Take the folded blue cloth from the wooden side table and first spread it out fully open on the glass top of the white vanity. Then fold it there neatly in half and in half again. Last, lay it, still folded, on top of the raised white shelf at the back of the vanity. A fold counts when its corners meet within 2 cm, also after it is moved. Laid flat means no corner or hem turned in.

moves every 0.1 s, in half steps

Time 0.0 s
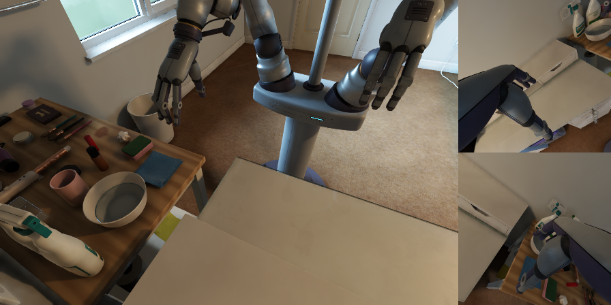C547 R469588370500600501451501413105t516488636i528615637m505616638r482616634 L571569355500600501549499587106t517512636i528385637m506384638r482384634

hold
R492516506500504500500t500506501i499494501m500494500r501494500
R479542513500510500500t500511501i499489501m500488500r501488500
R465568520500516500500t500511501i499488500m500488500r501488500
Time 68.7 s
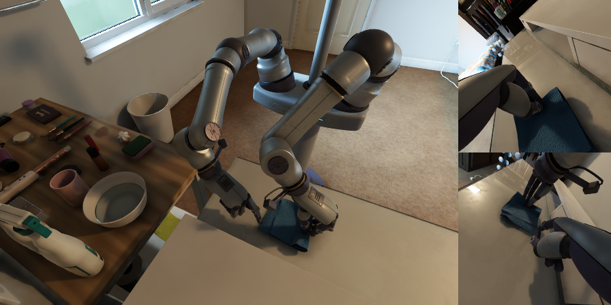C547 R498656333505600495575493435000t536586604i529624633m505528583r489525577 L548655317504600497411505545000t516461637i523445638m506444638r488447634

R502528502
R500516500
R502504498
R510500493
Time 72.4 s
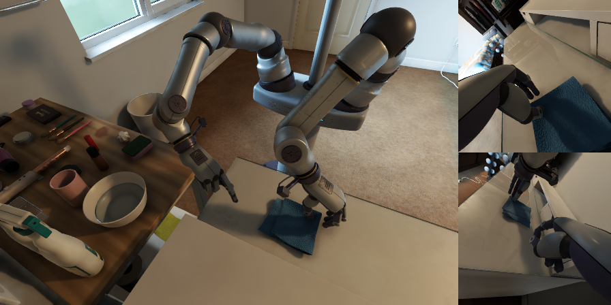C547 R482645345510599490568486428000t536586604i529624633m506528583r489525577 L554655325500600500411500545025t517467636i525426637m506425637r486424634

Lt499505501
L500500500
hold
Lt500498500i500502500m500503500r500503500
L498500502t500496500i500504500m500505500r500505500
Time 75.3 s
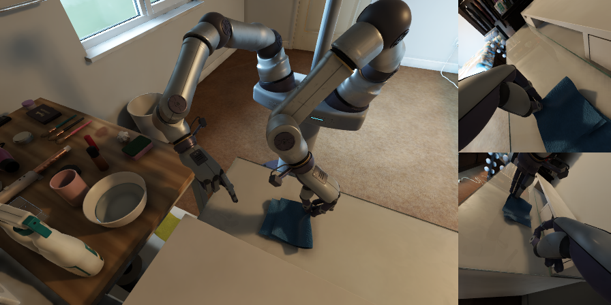C547 R482645345510599490568486428000t536586604i529624633m506528583r489525577 L549645327499600500411500545000t517459638i523443638m505444639r488447634

L479424513
L471422517
L465422518
L461426520
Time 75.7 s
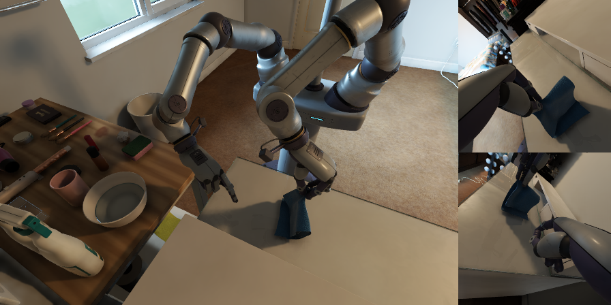C547 R482645345510599490568486428000t536586604i529624633m506528583r489525577 L542628331499600500411500545000t517459638i523443638m506444639r488447634

L455436524500500496500
L449446527
L453460526498500496500
L463474520498500496500
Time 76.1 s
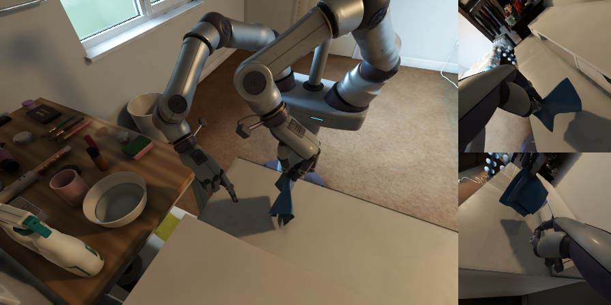C547 R482645345510599490568486428000t536586604i529624633m506528583r489525577 L532617336502600499411503545000t517459638i523443638m506444639r488447634

L480488509
hold
hold
hold
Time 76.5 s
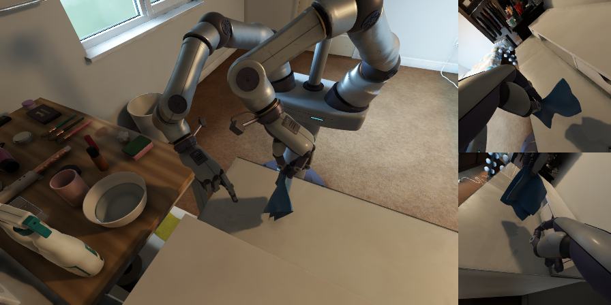C547 R482645345510599490568486428000t536586604i529624633m505528583r489525577 L531616337503600499411503545000t517459638i523443638m505444639r488447634

L500500500
hold
hold
hold
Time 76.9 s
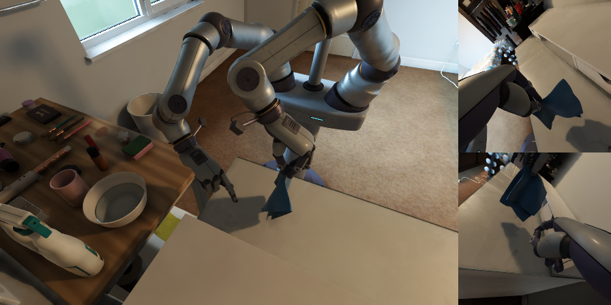C547 R482645345510599490568486428000t536586604i529624633m505528583r489525577 L531616337503600499411503545000t517459638i523443638m505444639r488447634

hold
hold
hold
hold
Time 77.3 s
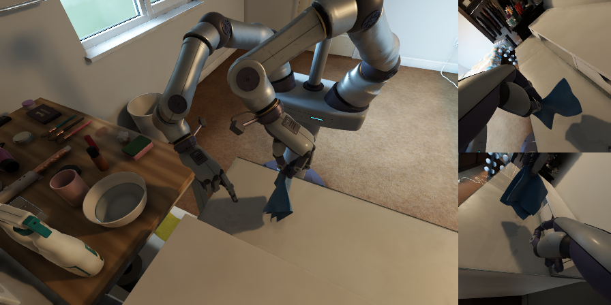C547 R482645345510599490568486428000t536586604i529624633m505528583r489525577 L531616337503600499411503545000t517459638i523443638m505444639r488447634

hold
hold
hold
hold
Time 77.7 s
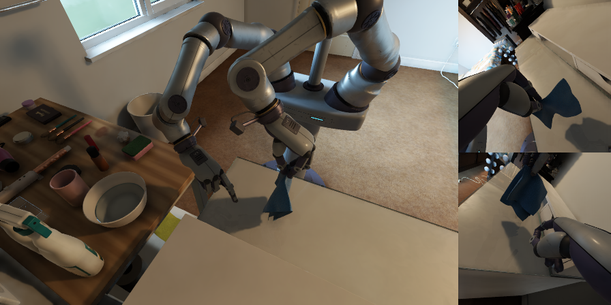C547 R482645345510599490568486428000t536586604i529624633m505528583r489525577 L531616337503600499411503545000t517459638i523443638m506444639r488447634

hold
hold
hold
hold
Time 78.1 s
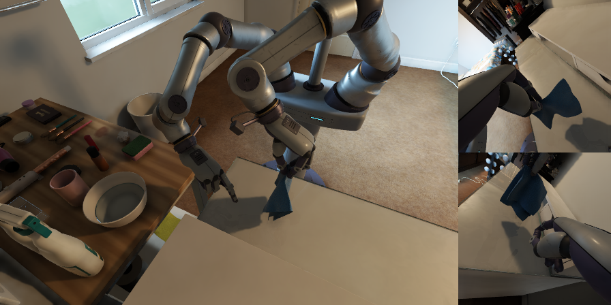C547 R482645345510599490568486428000t536586604i529624633m505528583r489525577 L531616337503600499411503545000t517459638i523443638m505444639r488447634

hold
hold
L502520498
L506538496
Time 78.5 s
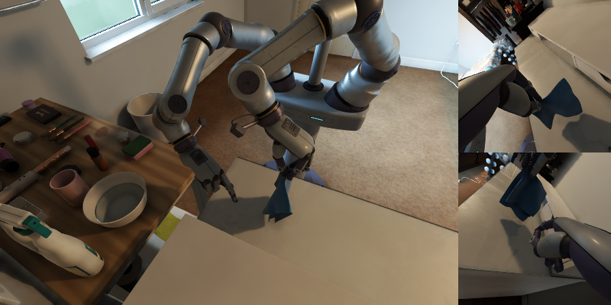C547 R482645345510599490568486428000t536586604i529624633m506528583r489525577 L531619337503600499411503545000t517459638i523443638m505444639r488447634

L514542493498500498500
L521538489
L525536487498500496500
L525530487498500496500
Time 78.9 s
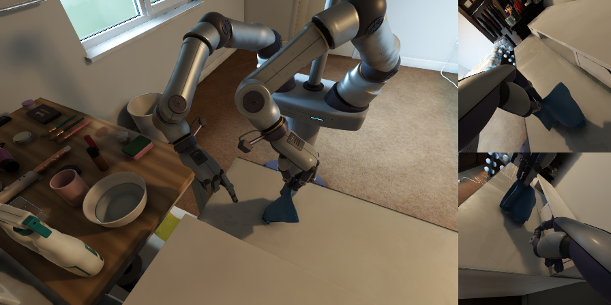C547 R482645345510599490568486428000t536586604i529624633m506528583r489525577 L536628334505600497411506545000t517459638i523443638m506444639r488447634

L514518493498500498500
hold
hold
hold
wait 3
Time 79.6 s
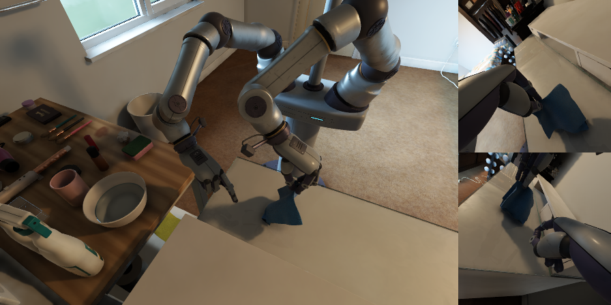C547 R482645345510599490568486428000t536586604i529624633m505528583r489525577 L537629334506600497411507545000t517459638i523443638m505444639r488447634

L516504491500502498500
L533510482498504496500
L539512478498504496500
L537510482498504496500
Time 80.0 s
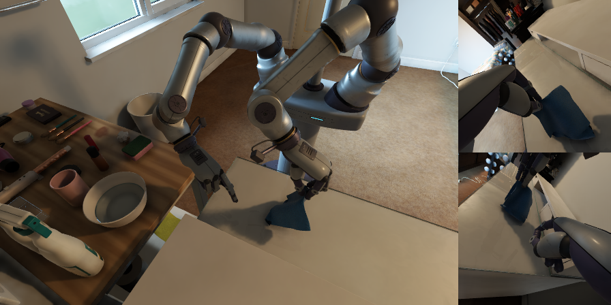C547 R482645345510599490568486428000t536586604i529624633m505528583r489525577 L544631330508600496412509547000t517459638i523443638m506444639r488447634

L523506489
L508502496
hold
hold
